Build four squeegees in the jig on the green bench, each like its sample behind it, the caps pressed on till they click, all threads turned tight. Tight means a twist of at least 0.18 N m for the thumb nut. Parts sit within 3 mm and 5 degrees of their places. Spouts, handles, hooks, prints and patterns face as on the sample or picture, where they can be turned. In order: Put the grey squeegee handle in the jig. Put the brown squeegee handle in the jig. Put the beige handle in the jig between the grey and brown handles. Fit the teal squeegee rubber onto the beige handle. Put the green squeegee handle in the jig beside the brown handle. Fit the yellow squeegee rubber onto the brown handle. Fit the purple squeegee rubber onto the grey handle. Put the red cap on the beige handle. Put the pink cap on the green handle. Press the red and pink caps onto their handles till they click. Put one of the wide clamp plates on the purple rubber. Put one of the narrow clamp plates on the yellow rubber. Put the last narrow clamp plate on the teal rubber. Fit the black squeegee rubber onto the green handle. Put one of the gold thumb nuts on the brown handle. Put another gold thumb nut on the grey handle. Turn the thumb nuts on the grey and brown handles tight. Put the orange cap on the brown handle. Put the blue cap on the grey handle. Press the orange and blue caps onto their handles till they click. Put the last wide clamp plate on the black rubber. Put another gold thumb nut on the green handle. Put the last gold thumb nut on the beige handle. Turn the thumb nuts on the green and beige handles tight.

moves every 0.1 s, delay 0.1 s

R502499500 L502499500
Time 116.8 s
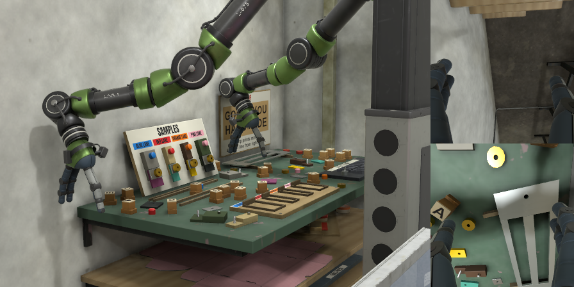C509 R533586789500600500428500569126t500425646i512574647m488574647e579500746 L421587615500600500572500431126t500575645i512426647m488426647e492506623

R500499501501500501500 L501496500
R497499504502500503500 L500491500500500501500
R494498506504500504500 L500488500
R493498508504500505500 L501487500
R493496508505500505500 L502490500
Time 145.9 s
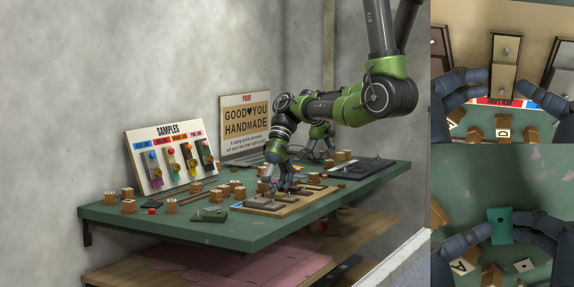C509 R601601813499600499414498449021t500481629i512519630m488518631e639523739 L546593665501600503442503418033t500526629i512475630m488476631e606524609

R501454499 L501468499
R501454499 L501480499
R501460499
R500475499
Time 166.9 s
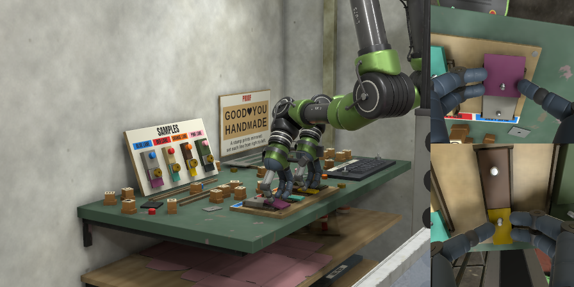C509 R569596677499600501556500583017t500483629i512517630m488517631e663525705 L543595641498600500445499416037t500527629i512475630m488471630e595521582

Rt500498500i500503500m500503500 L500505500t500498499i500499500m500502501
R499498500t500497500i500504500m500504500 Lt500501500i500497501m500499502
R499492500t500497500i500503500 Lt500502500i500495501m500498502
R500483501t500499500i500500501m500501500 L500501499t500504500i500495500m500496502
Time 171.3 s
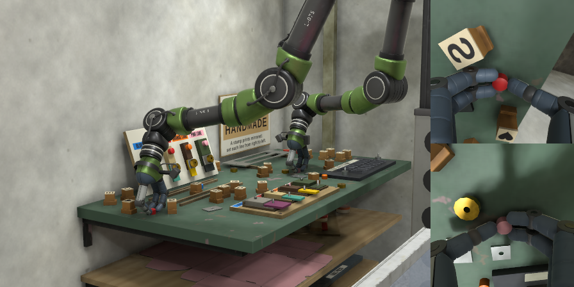C509 R574602769503600505557495582011t500486630i512514631m488514631e633526714 L461602642502600504458505409011t500514630i512486631m488486631e543519625

R501477499 L503468500500501500500
R501466497i500495498m500495498 L507456501501504500500t500495498m500505498
R501456488500503499500t500505498 L524452507501512500500i500505498
R500453476501507499500 L544456514501522499500
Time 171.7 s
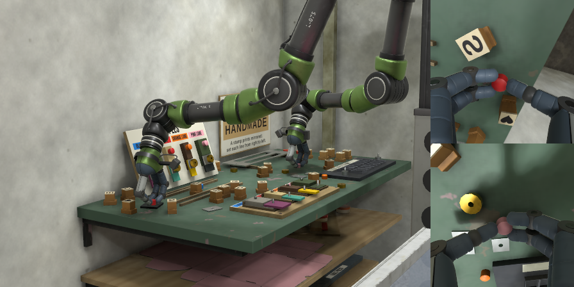C509 R574596769503600505557494582010t500487628i512514630m488513630e634526712 L461594643502600504457505410010t500513628i512487630m488485630e546521624

R499462457501511499500 L564470521501529499500
R497476441501514499500 L577483525501533498500
R496489430501516499500 L584494527501535498500
R496496425501516499500 L586498527502535498500
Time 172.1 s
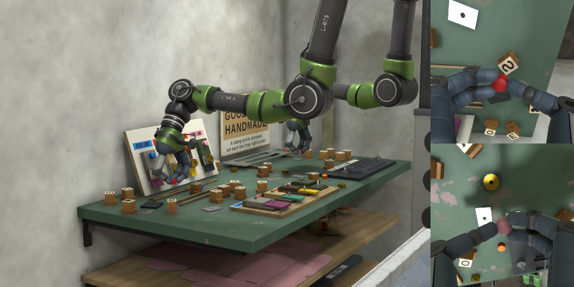C509 R573584758505600506565493576010t500487629i512514631m488513630e640527704 L478583649504600504434506425010t500513628i512487630m488486630e564526619

R496498424501516499500 L585500527502535498500
R496499423501516499500 L586500528502535497500
R496500423501516499500 L586501529501535497500
R496501424501516499500 L586501529501535497500
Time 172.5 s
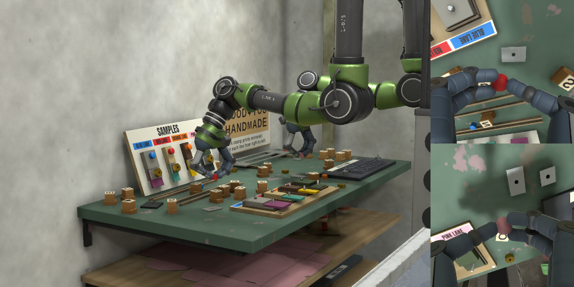C509 R572583734508599507578490562010t500487629i512514631m488513630e653526694 L506582657507600503411508456010t500513628i512487630m488486630e583527608

R496504427500516500500 L584503528501535497500
R496508434500514500500 L579506526501533497500
R498515451500511500500 L561515519501526498500
R498520470 L540522512501517498500
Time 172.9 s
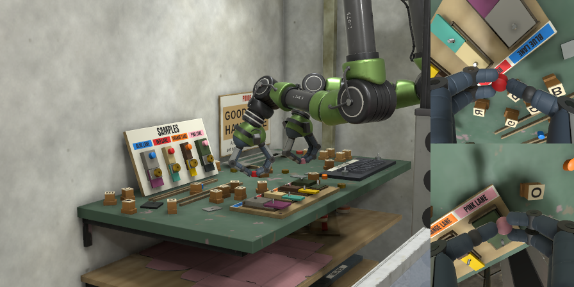C509 R570584710511599506587488548010t500487629i512514631m488513630e664525697 L533583666510599500401510493010t500513628i512487630m488486630e589525594

R500517486 L521520506501509498500
R500510494 L509512503
Lt500497499i500503498m500505497
hold
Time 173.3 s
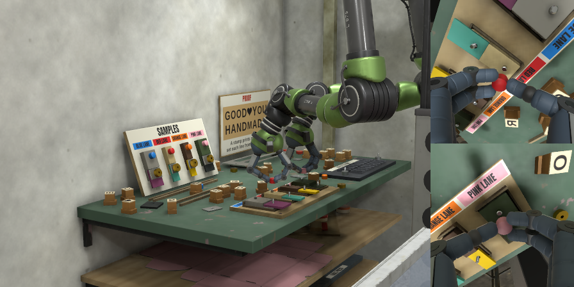C509 R569589702511599506590487543010t500487629i512514631m488513630e665525700 L543589669512599499401512508010t500513628i512487630m488486630e588524590

hold
R499502502499501501500 L499502496
R497504504 L498505493
R496507504 L498508493
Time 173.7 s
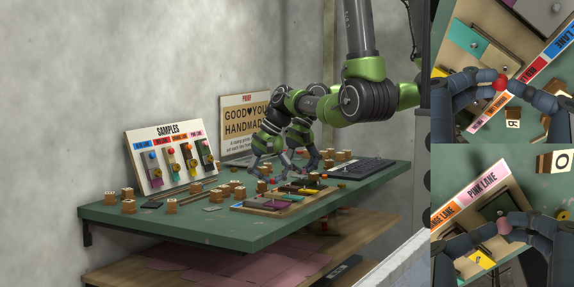C509 R569589702511599506590488542010t500487629i512514631m488513630e665525700 L543589669512599499401512509010t500513629i512487630m488486630e588524590

R498508503 L499509496
R499509501 L500510498
R500509500 L500510499i500504498
R500509500t500504499i500495497 L500509500t500496498
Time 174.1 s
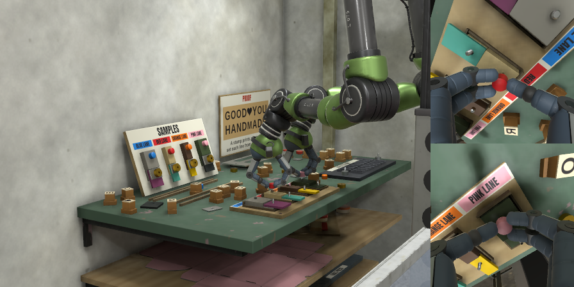C509 R568592704511599505590488542010t500487629i512514631m488513630e664525699 L542592667512599499401513509010t500513629i512487630m488486630e589524589

R500508500t500503499i500496498m500497498 L500508500t500497499i500503499m500504498
R501507500t500501499i500499499m500499499 Lt500499500i500501500m500501500
Rt500500499i500501500m500501500 L500503500t500501500i500499500m500499500
Rt500498500i500502500m500502500 Lt500502500i500498500m500498500
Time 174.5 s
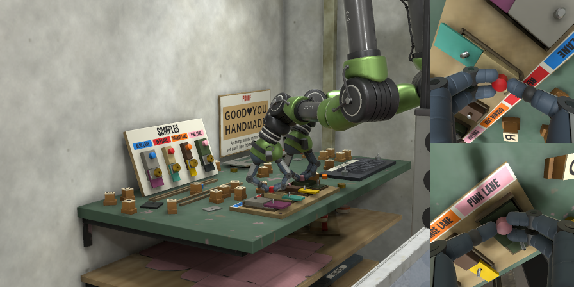C509 R568595704510599505590489542010t500486629i512514630m488513630e663525699 L542595667512599499401512509010t500513629i512487630m488486630e589524590

Rt500496500i500504500m500503500 L501502500500501500500t500504500i500496500m500496500
R501500500m500503500 L501501500
R501498500t500496501i500503500m500503500 L501499499t500504501
R502493501499500502500t500496501i500501500 L503494499500500503500t500504502m500501500
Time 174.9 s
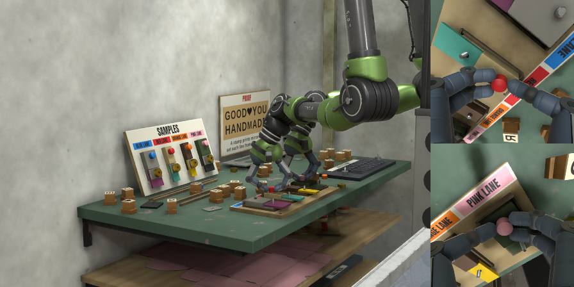C509 R568595704510599505590489542015t500485627i512517630m488516630e663525699 L542595667512599499401512509015t500515628i512484630m488482630e589524590

R503489501498500504500t500502502i500496500m500496500 L504489499500500506500t500498501i500504500m500504500
R503488501498500504500 L504487499t500496501
R502490500t500504501i500495500m500495500 L503489499t500495500i500505500m500505500
Rt500505500i500495500m500495500 Lt500495500i500505500m500505500
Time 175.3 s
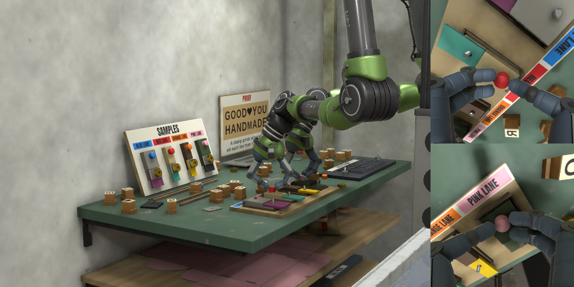C509 R569592704507600503590492542014t500484629i512515630m488515630e665524699 L543593667508600499401508509014t500515629i512485630m488485630e589524587

R500496500t500505500i500495500m500495500 L501497500t500495500i500505500m500505500
R500498500t500505500i500495500m500495500 Lt500495500i500505500m500505500
Rt500505500i500495500m500495500 Lt500495500i500505500m500505500
R501501500t500505500i500495500m500495500 L500501500t500496500i500505500m500505500
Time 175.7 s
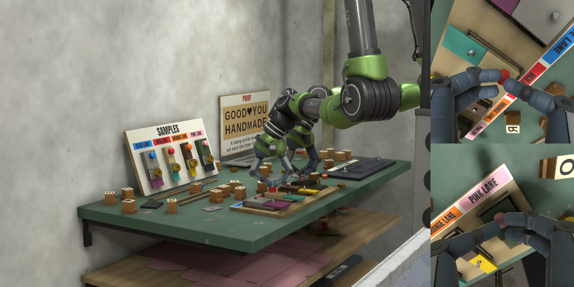C509 R569591704506600503590493542003t500490630i512510630m488509630e666524698 L543591667507600499401507509002t500509629i512491630m488490630e589524587

R501502500t500501500i500499500m500499500 L501502500i500504500m500505500
R501506500t500503498i500498499m500498499 L501505499t500498499i500501500m500501500
R501509500t500505497i500497498m500497498 L502509499t500496497i500503498m500502498
R502512500t500506497i500495498m500495498 L502513499t500494496i500504497m500504497
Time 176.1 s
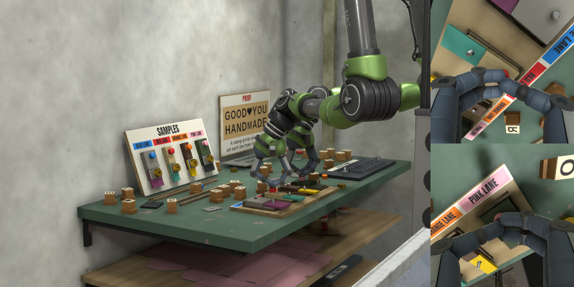C509 R569591704506600503590493542000t500494629i512506630m488506630e666524698 L543591667507600499401507509000t500506629i512495631m488495631e589524587

R503515501i500496498m500496498 L503515499t500495498m500504498
R504516501 L503516499
R504517501t500502500 L503516499i500503500
R504516501
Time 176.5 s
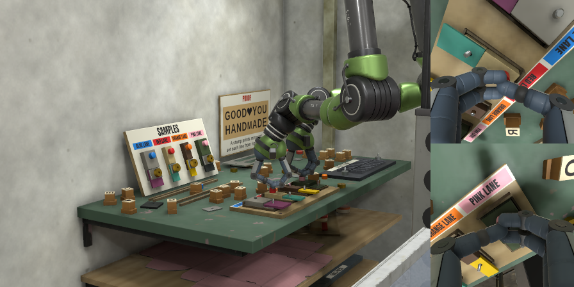C509 R568593704505600503591494542000t500498625i512504628m488504628e665524698 L543593667506600500401506509000t500502625i512496628m488496628e588523587

R504515501t500501501i500498500 L502514499
R504507500t500497503i500502501m500502502 L501507499t500503503i500498502m500498502
R503499500t500488505i500509503m500509504 L500499499t500512505i500490504m500490503
R502496500t500483505i500514503m500515504 L500496499t500517505i500485504m500485503
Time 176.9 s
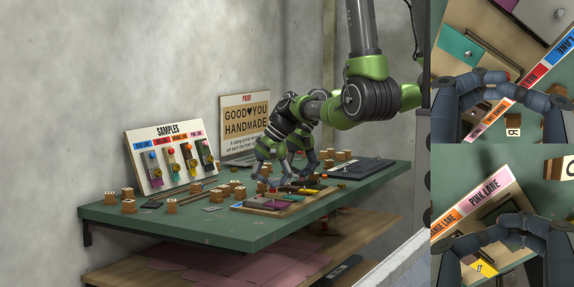C509 R568593704505600503591494542000t500498624i512504627m488504627e665524698 L543593667506600500401506509000t500502624i512497627m488496627e588524588

R502495500t500482506i500514503m500515504 L500494499t500519505i500484503m500485503
R500496499t500483505m500511502 Lt500518505i500487502
R500499498t500491503m500504501 L500499499t500510503i500495501m500496501
R499502498501500498500t500498500i500501500m500501500 L498503499500500497500t500501500i500499500m500499500
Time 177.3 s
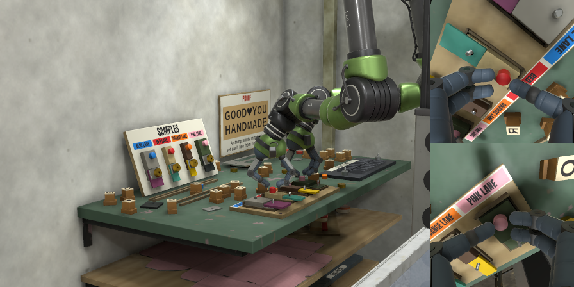C509 R569592704507600503590493542021t500480629i512518631m488518631e666524698 L543592668507600499401507509022t500520629i512481630m488481631e588524587

R498506497503500496500t500505500i500495500m500495500 L497507500500500495500t500495500i500504500m500504500
R498508498t500506499 L497508500500500495500i500505500m500505500
R499509499502500497500t500506500i500495500m500495500 L498509500t500495500i500505500m500505500
Rt500505500i500495500m500495500 Lt500495500i500505500m500505500
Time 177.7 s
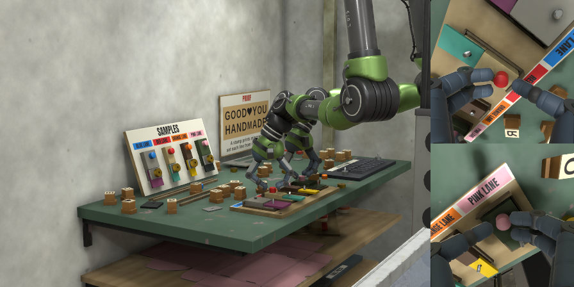C509 R568593704510599505590489542018t500481630i512516631m488516631e664525699 L542593667511599499401511509020t500519630i512482631m488483631e589524589

Rt500505500i500499500m500495500 Lt500495500i500505500m500505500
Rt500505500i500501500m500500499 Lt500495500i500500499m500501500
Rt500501499i500498499m500499499 Lt500499500i500501500m500501500
R500499500t500503497i500496498m500497498 L500499500t500498499i500502499m500502499
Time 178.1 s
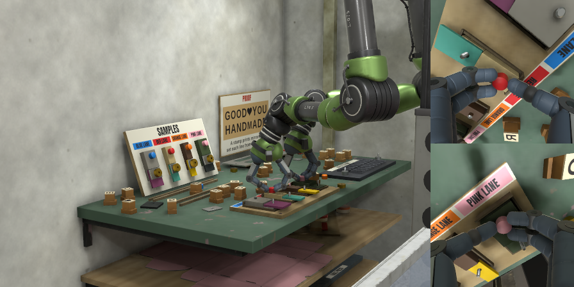C509 R568594704511599505590488542011t500486630i512514631m488513631e663525700 L542595667512599499401512509011t500514630i512486631m488487631e589524589

R501497500t500505496i500493497m500494497 L500496500t500496497i500505498m500505497
R501496500 Lt500495496i500506497m500506496
Rm500495498 Lm500505497
Ri500495498 L501498500t500495497i500505498m500505498
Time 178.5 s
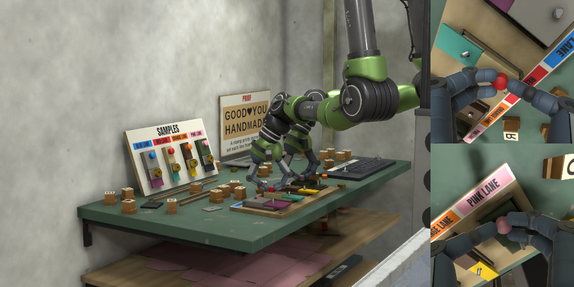C509 R568594704511599505590488542010t500486629i512513630m488512630e663525700 L542594667512599499401512509010t500514629i512486630m488487630e589524589

R500499499
Rm500496498
hold
hold
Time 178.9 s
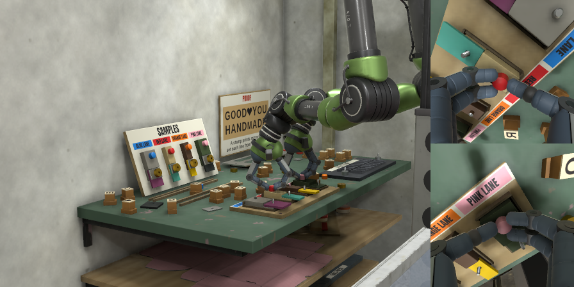C509 R569593704511599505590488542010t500486629i512513630m488512630e663525700 L542594667512599499401512509010t500513628i512486630m488488630e589524589

hold
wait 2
R499503499 L500503500
R499505499t500504498i500496498m500497498 L501505499t500496498i500504498m500504498
R500505499t500501499i500499499m500499499 L501505499t500499500i500501500m500501500
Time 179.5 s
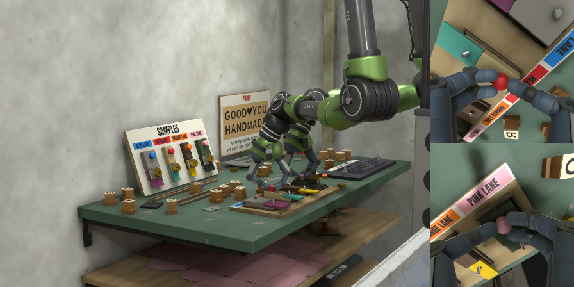C509 R568594704511599505590488542010t500486629i512513630m488512630e663525700 L542594667512599499401512509010t500513628i512486630m488488630e589524589

R500503499t500499500i500501500m500501500 Lt500501500i500499500m500499500
Rt500497500i500502500m500502500 Lt500502500i500498500m500498500
Rt500496500i500503500m500503500 Lt500503500i500496500m500496500
Rt500496500i500503500m500503500 L500501500t500503500
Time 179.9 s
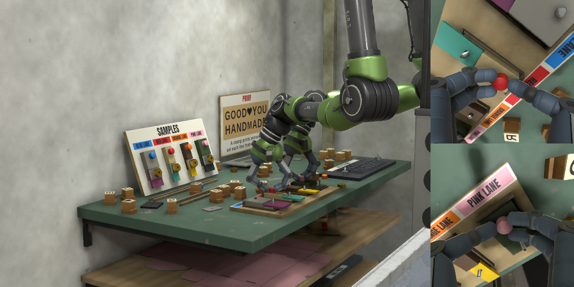C509 R568595704511599505590488542012t500485629i512515630m488514630e663525700 L542595667512599499401512509012t500515629i512485630m488486631e589524589

Lt500503500
Rt500497501i500502500
Rt500497501i500501500 Lt500503501
L500499499
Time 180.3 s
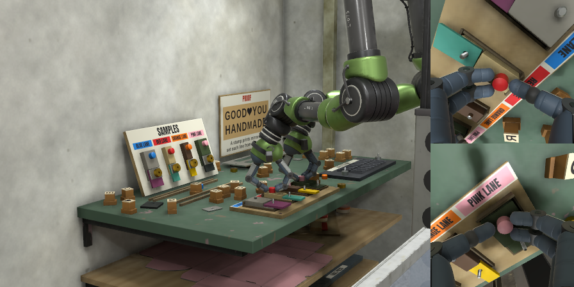C509 R568595703511599505590488542018t500483628i512518630m488517631e663525700 L542595667512599499401512509017t500517628i512482631m488483631e589524589

R501498500 L500498499
R501491500t500497502i500499500 L501495499t500502501
R501483502500501500500t500493502i500504500m500505500 L500490500t500506501i500496500m500495500
R501472511500505501500t500494500i500506500m500507500 L500483500500497500500t500513500i500488500m500486500
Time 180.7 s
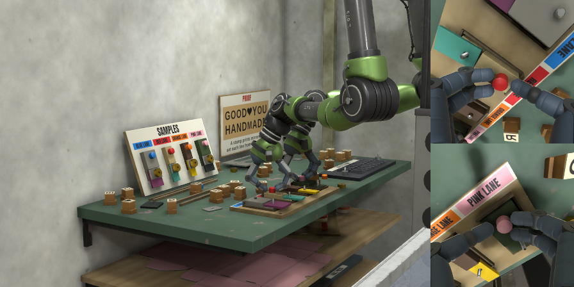C509 R568594703511599505590488542020t500480629i512518630m488517631e663525700 L542594667512599499401512509020t500519629i512482631m488483631e589524589

R503466524499509501500t500496500 L497476498500494501500t500514502i500485502m500484502
R506472547499514501500i500503500 L488473494500489502500
R508482567499517501500 L476473489500484503500t500505502
R510492582500520502500 L463480484500479503500
